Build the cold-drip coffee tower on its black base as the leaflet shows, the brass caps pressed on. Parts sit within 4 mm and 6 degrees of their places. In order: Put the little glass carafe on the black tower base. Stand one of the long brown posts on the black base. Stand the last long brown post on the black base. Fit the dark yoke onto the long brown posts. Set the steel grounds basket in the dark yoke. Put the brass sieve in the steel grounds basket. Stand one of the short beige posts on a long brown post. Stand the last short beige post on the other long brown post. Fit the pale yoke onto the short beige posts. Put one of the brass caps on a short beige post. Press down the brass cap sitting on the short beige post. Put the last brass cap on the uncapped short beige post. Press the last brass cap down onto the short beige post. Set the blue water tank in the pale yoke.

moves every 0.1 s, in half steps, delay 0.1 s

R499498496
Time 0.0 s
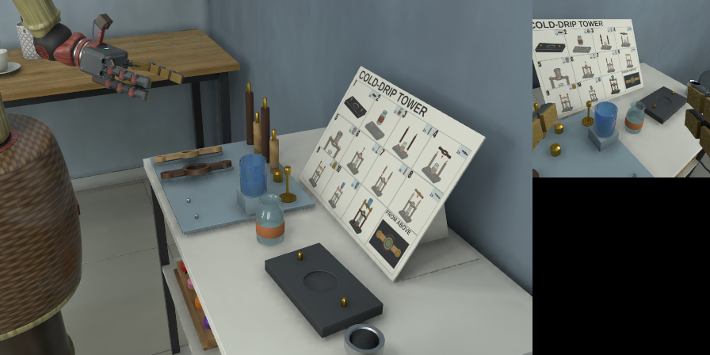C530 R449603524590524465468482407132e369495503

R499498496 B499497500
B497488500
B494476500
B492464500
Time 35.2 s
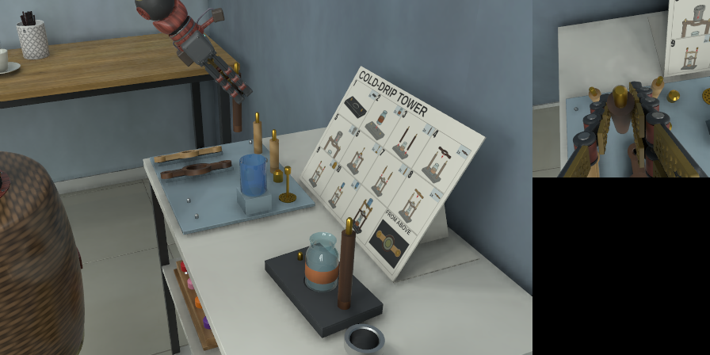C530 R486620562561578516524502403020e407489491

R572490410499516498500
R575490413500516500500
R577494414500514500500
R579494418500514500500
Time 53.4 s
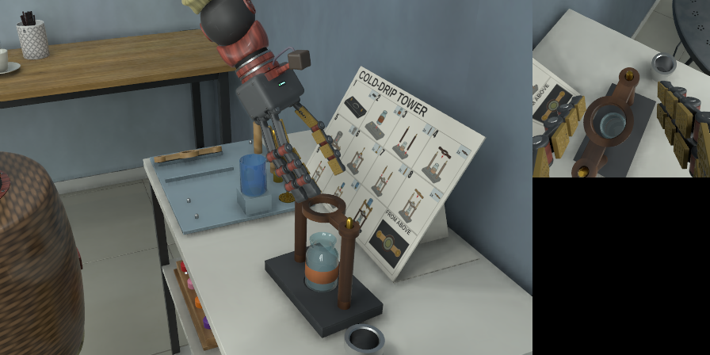C530 R522611437550579465441501419081e420477447

R536510402501506504500
R533530407
R529542413501502502500
R521558422501500502500
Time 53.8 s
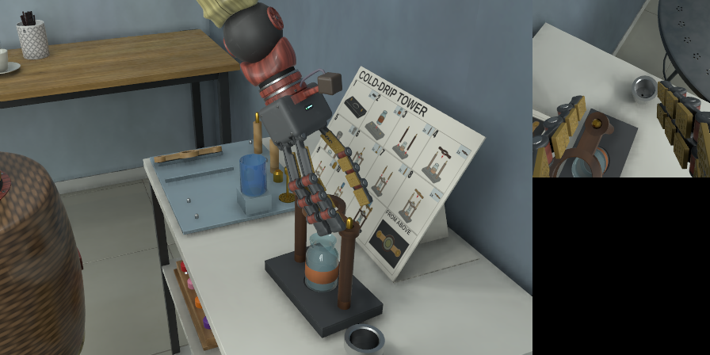C530 R530615417546581465439501421081e427479440

R516570432501500502500
R510582446501498502500
R508580460
R503566476500498500500
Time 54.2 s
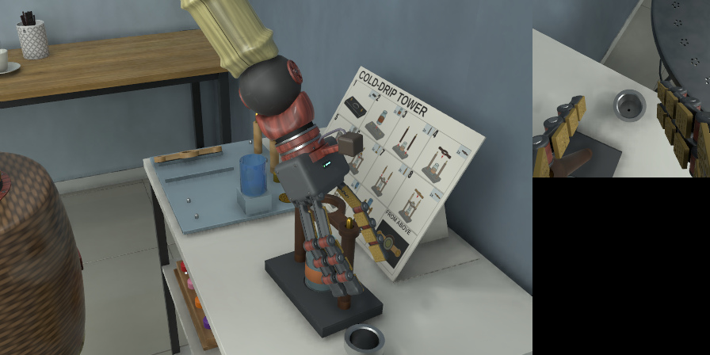C530 R534630403544583466439500421081e438488432

R500544487
R499522496
hold
hold
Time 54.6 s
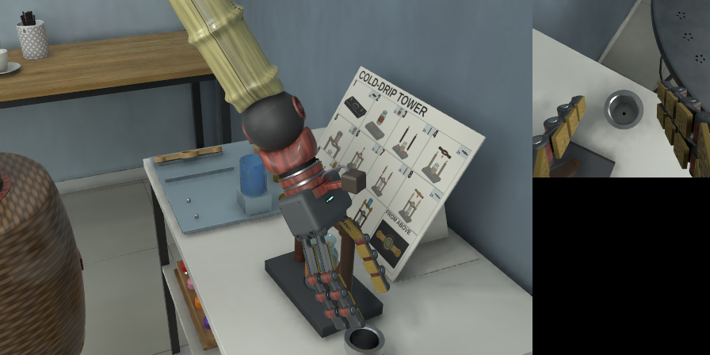C530 R535639400545583466440500420081e442497430

hold
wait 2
R496496501
R495496504
hold
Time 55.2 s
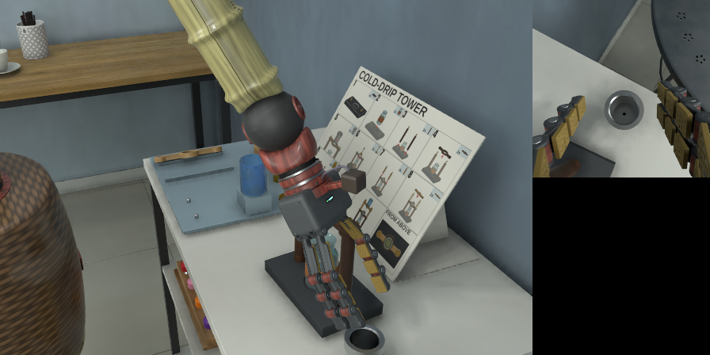C530 R535639400545583466440500420081e442497430

hold
hold
R499510496
R500526494
R500546494
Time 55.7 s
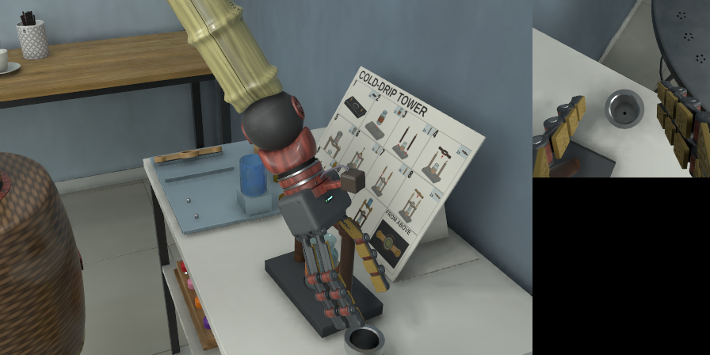C530 R535640400545583466440500420081e442498430

R503552495500500500487
R501544497
R501528497
R497512499
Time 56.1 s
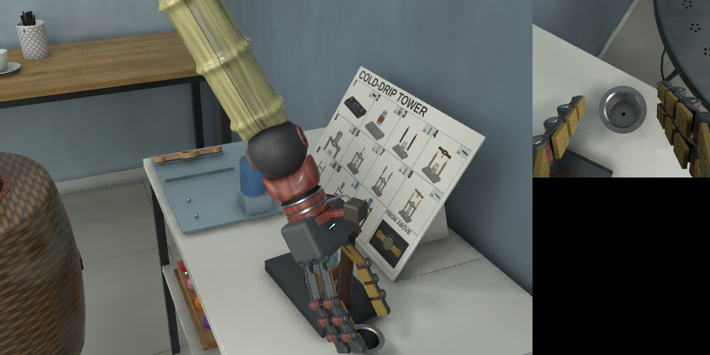C530 R536650399544583466439500420080e446506429

hold
hold
R498496501500500500482
R498498501
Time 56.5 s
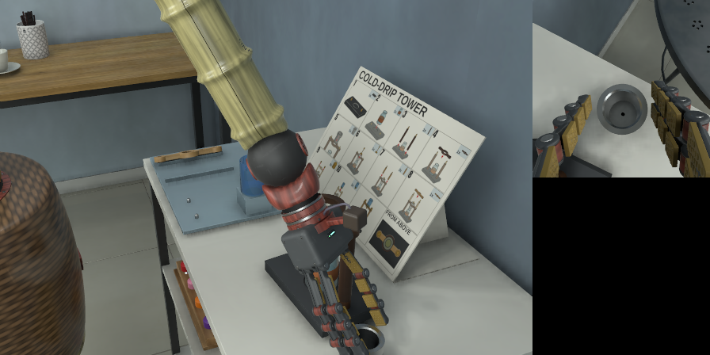C530 R536652399545583466440500420068e446508429

hold
hold
hold
R498496501500500500491
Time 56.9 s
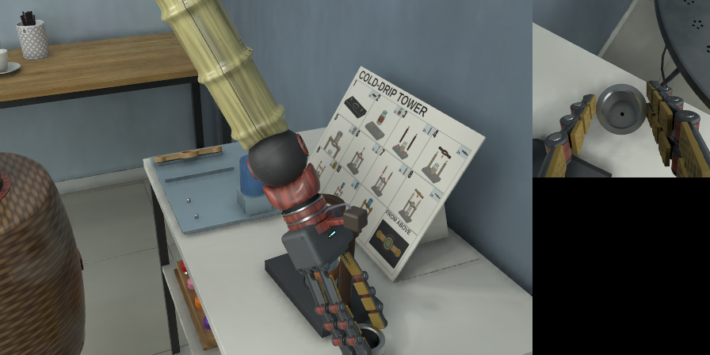C530 R536652399544583466439500420057e446508429

hold
hold
R496478501
R496456501
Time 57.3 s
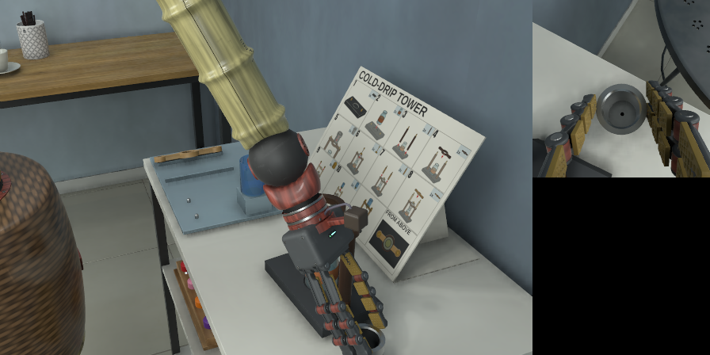C530 R536652399544583466440500420056e447508429

R496426499
R490408501
R483394506
R475390512
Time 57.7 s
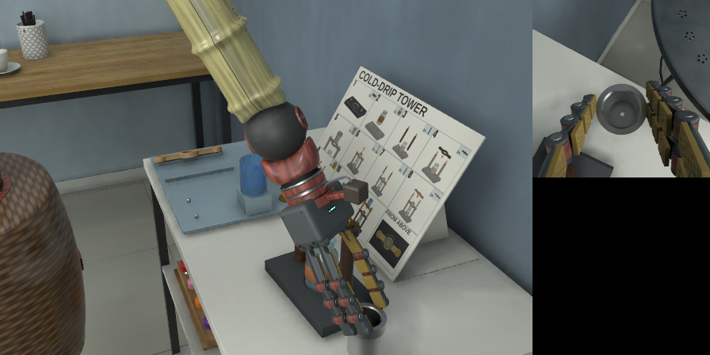C530 R535637399545583466440500420056e440493430

R468394525500498500500
R466396538500494500500
R465402549498492501500
R468404557498492501500
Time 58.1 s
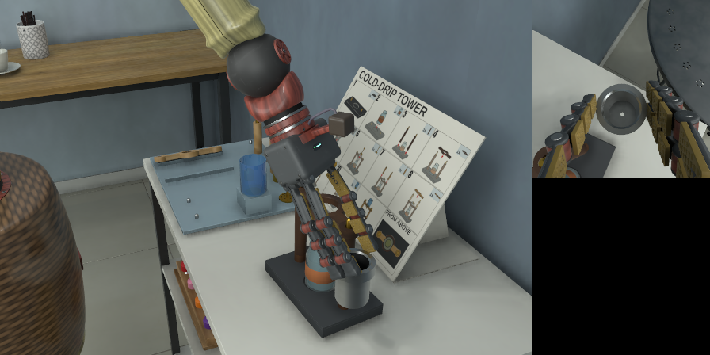C530 R530618404546583467441500419056e430480432

R472414570500490500500
R476426581500486500500
R483444596500482500500
R490464606500480500500
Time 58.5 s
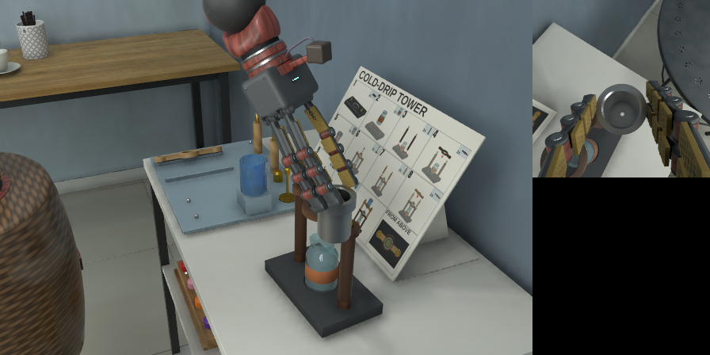C530 R524599420549582471449500414056e414468439

R497490608502480499500
R502510602502480499500
R502526571502486499500
R500532538502492499500
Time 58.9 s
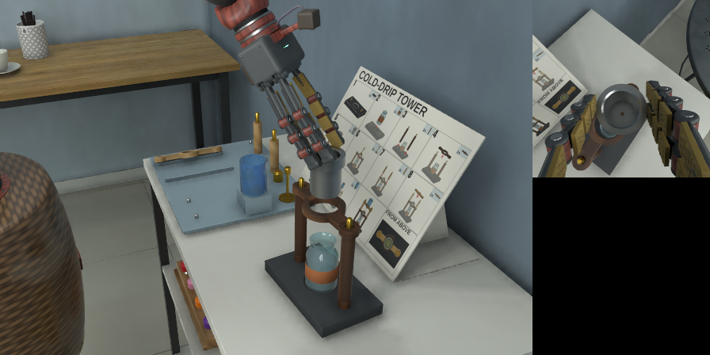C530 R523597439552582477459500409056e413467443

R498524513
R497506503500498500500
hold
hold
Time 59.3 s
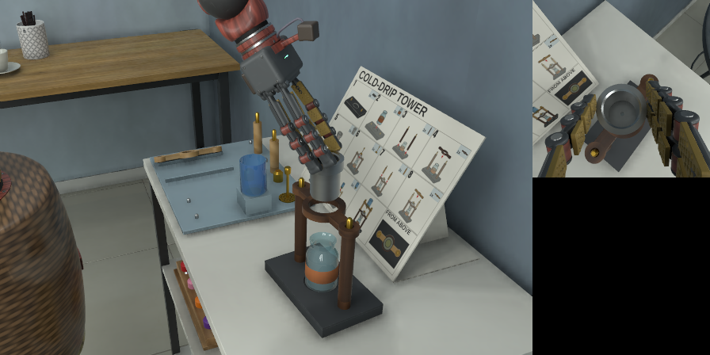C530 R524602444553582479463500407056e415470445

R499512498501502502500
R499524498501502504500
R499528498
R499522498
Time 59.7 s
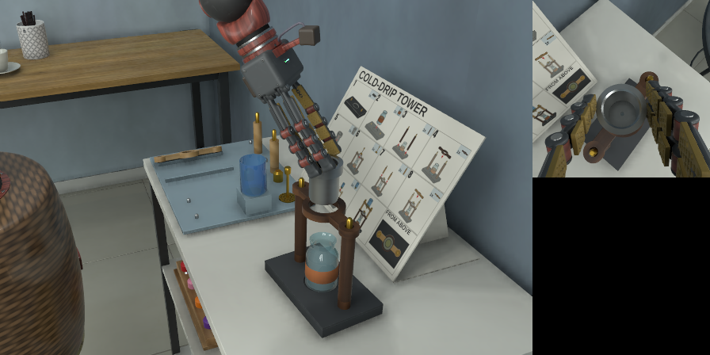C530 R524605444552583479462500408056e418471445

R497526499
R496532499
R496540501
R496544501
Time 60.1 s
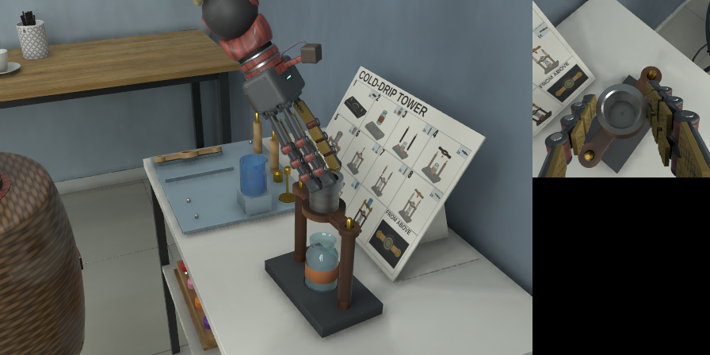C530 R524611444551583479462500408056e421474446

R498536501500500500500
R497524499500500500512
R497510499
hold
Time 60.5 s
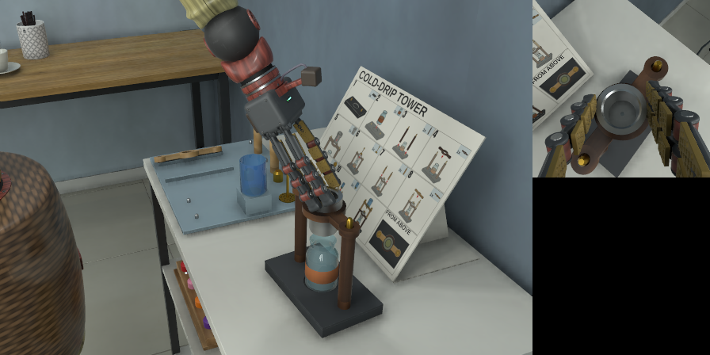C530 R524619444551583479462500408056e425479447

hold
hold
hold
hold
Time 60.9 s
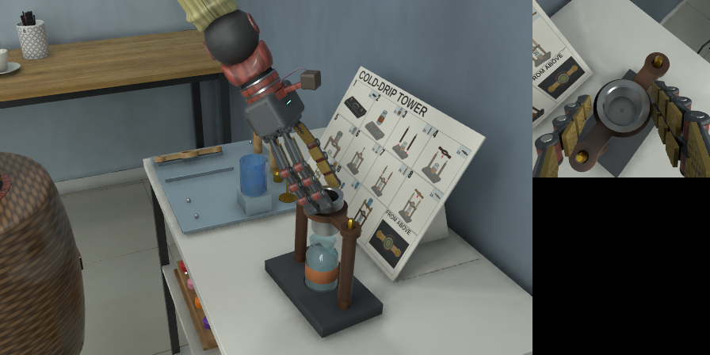C530 R524620444551583479462500408068e425480447

hold
hold
hold
hold
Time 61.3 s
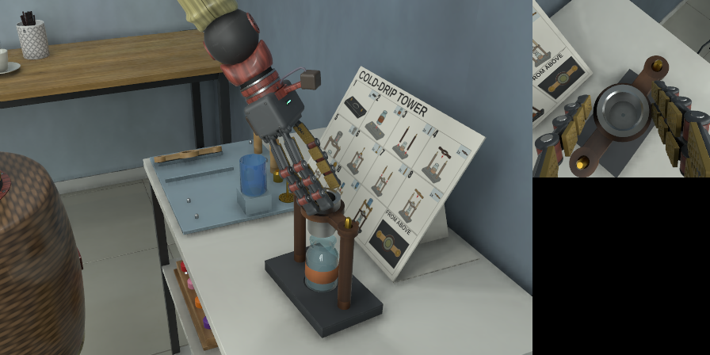C530 R524620444551583479462500408068e425480447

hold
hold
hold
hold
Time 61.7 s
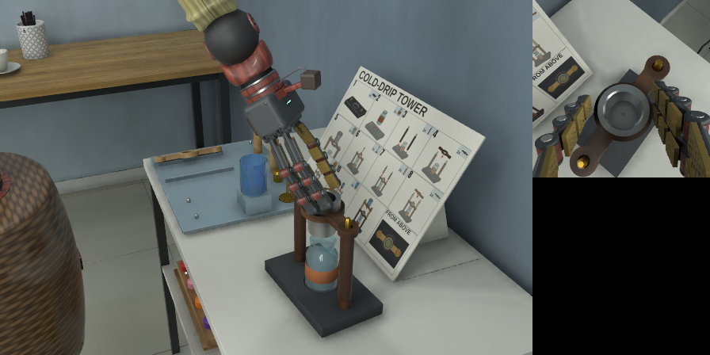C530 R524620444551583479462500408068e425480447

hold
hold
hold
hold
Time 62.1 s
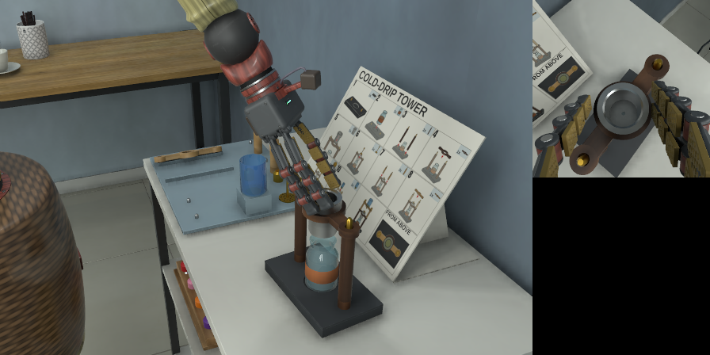C530 R524620444551583479462500408068e425480447

hold
R490480501
R482460508500498500500
R473446532500492500500
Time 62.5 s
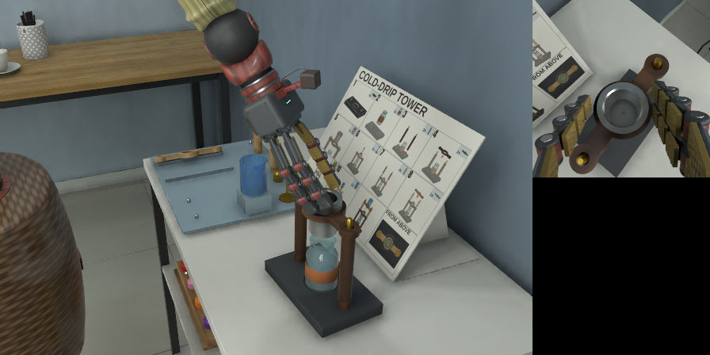C530 R524619444551583479462500408068e424479446

R464448558500484500469
R462462584500474500500
R465484600500468500500
R469504607501466502500
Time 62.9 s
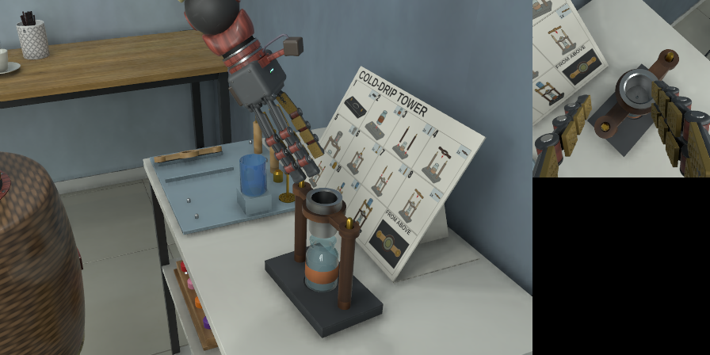C530 R517609455554583484472500404068e415472448

R472516610501466502500
R476524609503464501500
R478532606502464499500
R479536604502464499500
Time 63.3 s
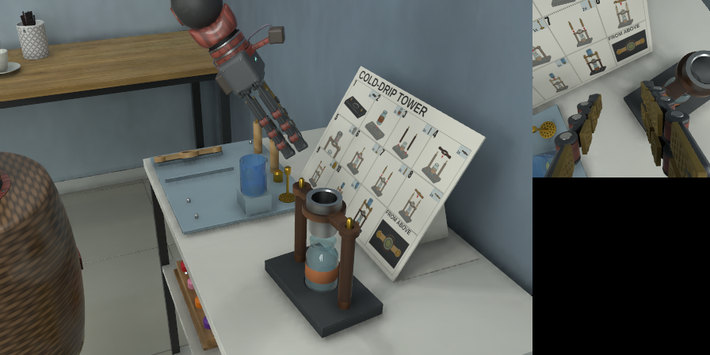C530 R512612478555583497496499400040e412473453

R479538604503464501500
R483542602503466501500
R485546602503468501500
R487552595502470499500
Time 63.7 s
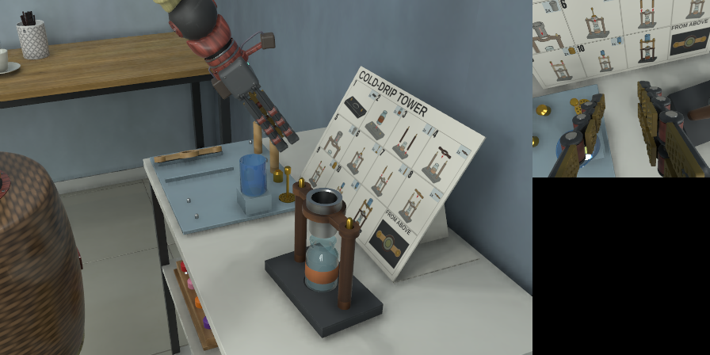C530 R508620500554583511521499402037e414480460

R492554585502474499500
R498550558503482501500
R504538532503490501500
R504522511
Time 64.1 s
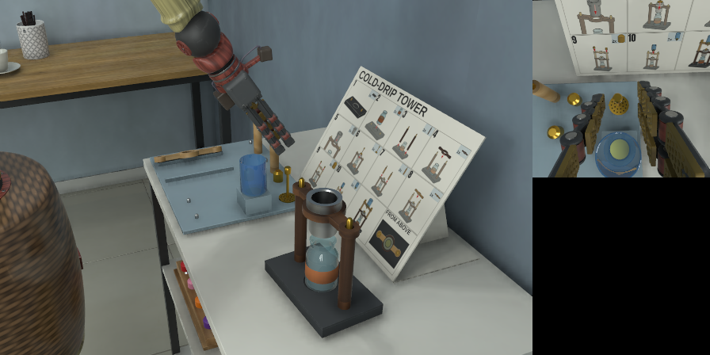C530 R506631518552583520537499407037e418491467

hold
hold
hold
hold
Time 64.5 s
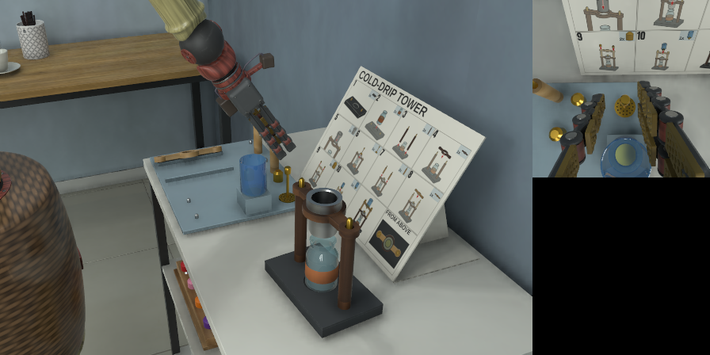C530 R507634519551583521539500408037e418494467

hold
R501498496
R502498493
hold
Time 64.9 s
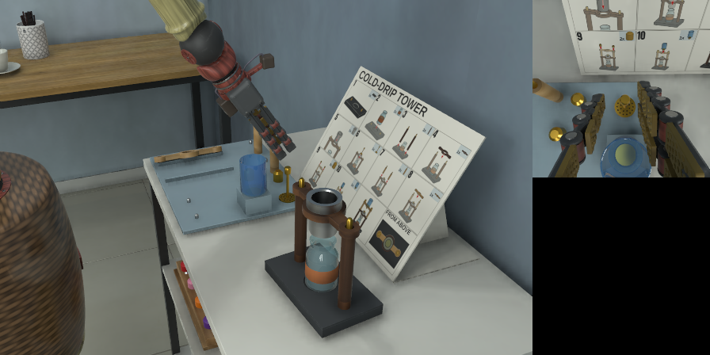C530 R507634519551583521539500408037e419494467

hold
hold
R506510500502500499500
R513524502
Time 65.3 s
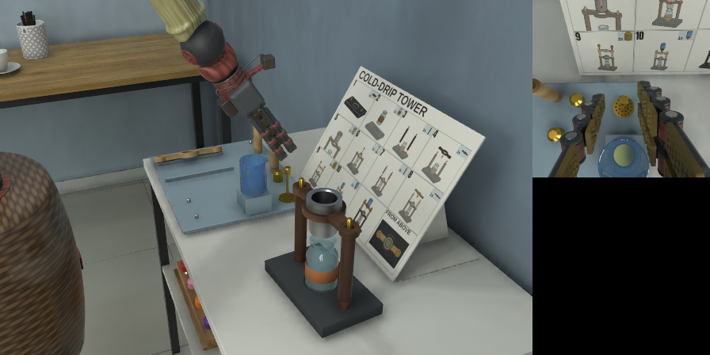C530 R507634519551583521539500408037e419494467

R518540503501500497500
R516546505501500497487
R511540503
R509526501
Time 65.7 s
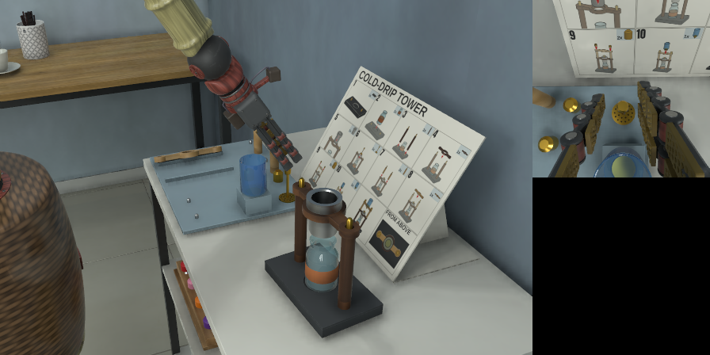C530 R511642520552583522539500408037e421503468

R504512499
hold
hold
R497496499500500500485
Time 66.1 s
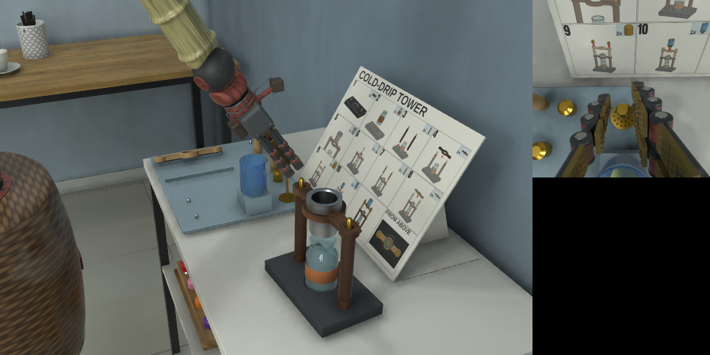C530 R512646521552583522539500408024e422507468

hold
R499498498
hold
hold
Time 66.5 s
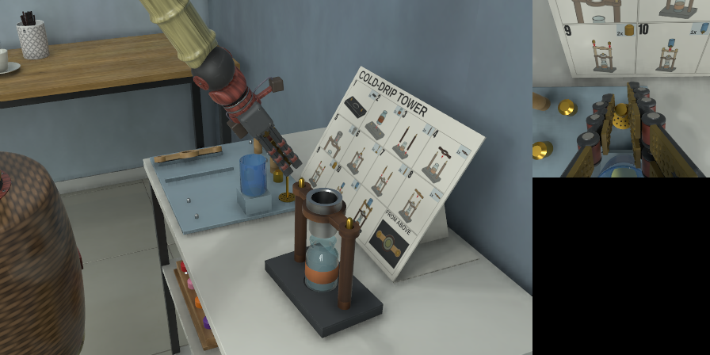C530 R512646521552583522539500408014e422507469

R499496496500500500495
hold
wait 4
R499494498
hold
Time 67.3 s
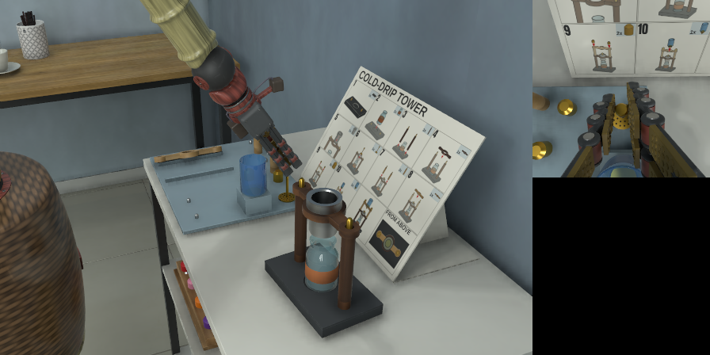C530 R512646521552583522539500408013e422507469

hold
hold
R499478498
R500454494
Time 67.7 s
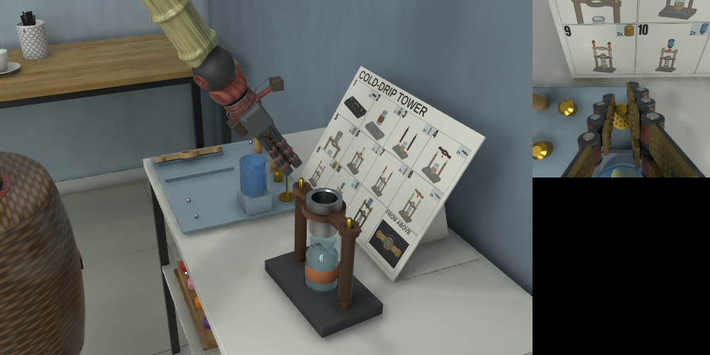C530 R512646521552583522539500408013e422507469

R503430478500506500500
R509418455500512500500
R516412434500518500500
R520416418500522500500
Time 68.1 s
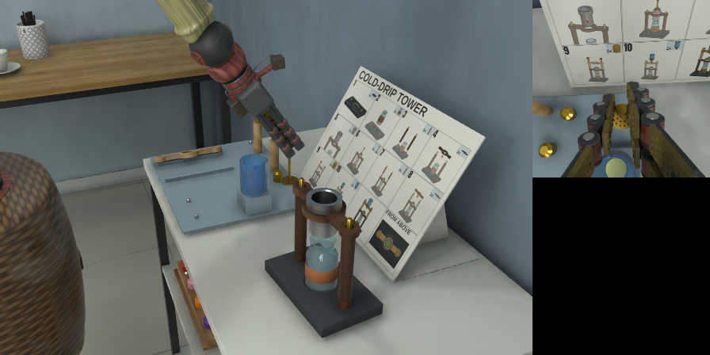C530 R514631515553582519534500406013e421495466

R522422411499526503500
R523426408498528501500
R522426407498528501500
R517426404498528501500
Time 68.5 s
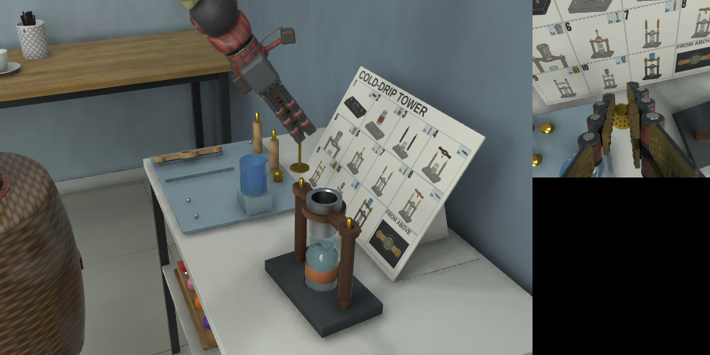C530 R518615497556583510517500401013e420479460

R515424405498530501500
R515428405498532501500
R515428403498530501500
R514432401498530501500
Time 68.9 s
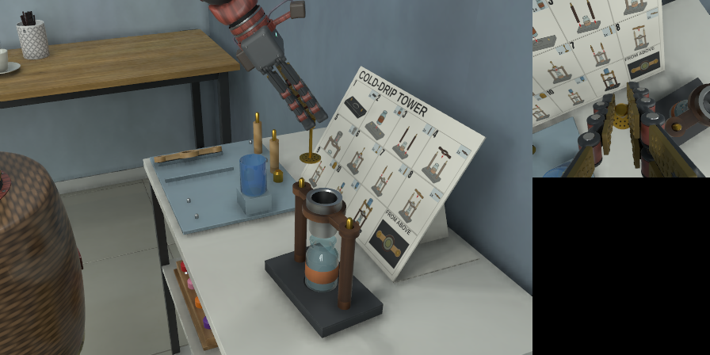C530 R522600478556583498496500400013e416468453

R514438395498532501500
R515452390498532501500
R514476388498530501500
R514500395498528501500
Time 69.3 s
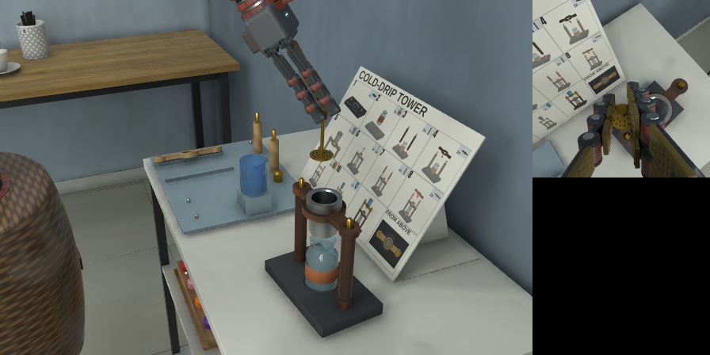C530 R525589457554583486475500403013e410464447

R511520423498522501500
R507530456498514501500
R501522483
hold
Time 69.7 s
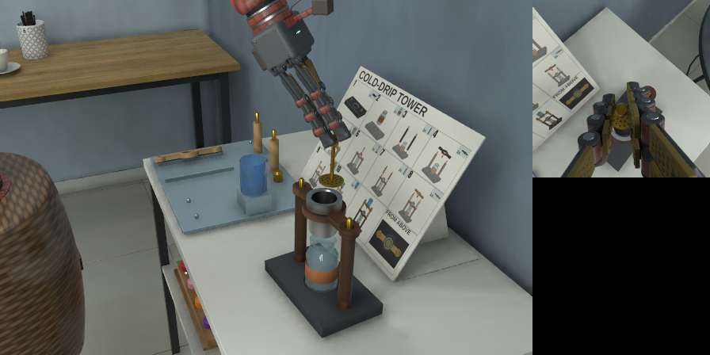C530 R527594443551584479463499407013e415465444

hold
hold
hold
hold
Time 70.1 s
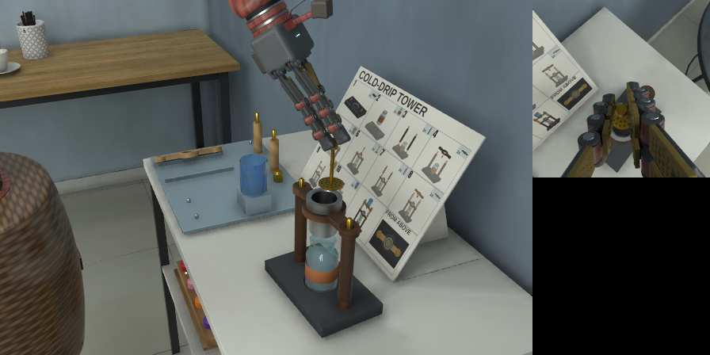C530 R527594443551583479463499407013e415466444

R498498501
R496498501
R496498501
hold
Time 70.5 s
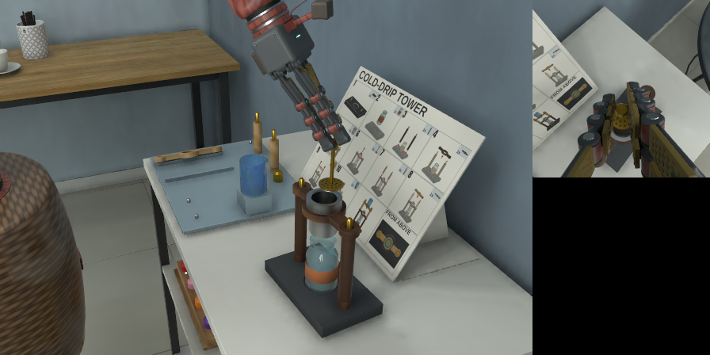C530 R527595443551583479463499407013e415466444

hold
R489504504501500497500
R481512506501500496500
R483520506
R490524503
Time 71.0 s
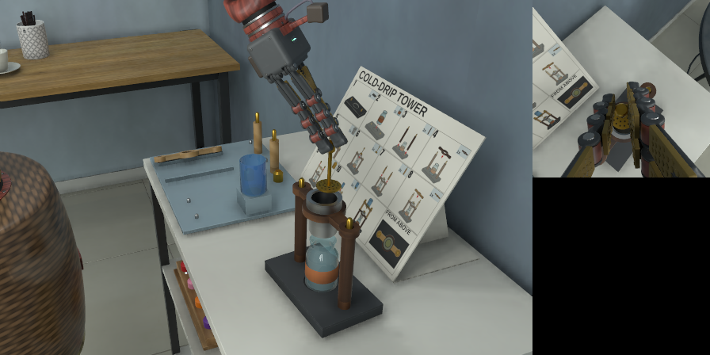C530 R525596443552583479463500407013e415466444

R496526499
R497528499
R497532499
R497540499
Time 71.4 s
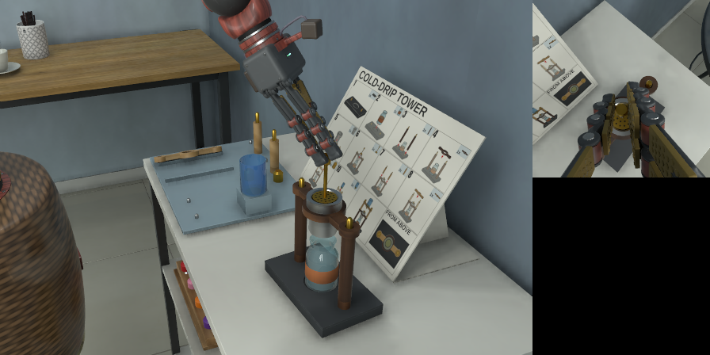C530 R524602444552583479463500407013e418468445

R498546501
R498546501
R496536501
R496522499500500500511
